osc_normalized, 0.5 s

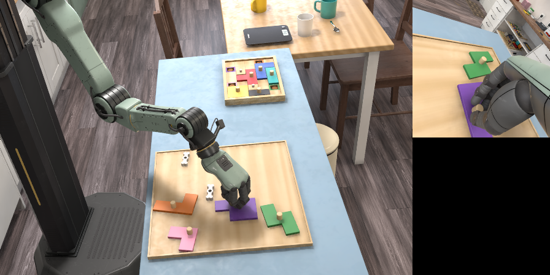R 648 -368 836, 0 0 -100, 79 -62 0, 9, tips 19 40 148, 31 67 150, 8 68 150, -13 48 80. Base. Camera 747 -1364 1848, -13 78 -61, 99 9 -9

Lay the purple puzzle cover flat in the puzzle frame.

[-0.001, 0.049, 0.223, 0.000, 0.000, 0.028, 1.00, 0.002, 0.020, -0.004, -0.004, -0.014, -0.009, 0.001, -0.008, -0.004, 0.000, 0.001, -0.036, 0.000, 0.000, 0.000]
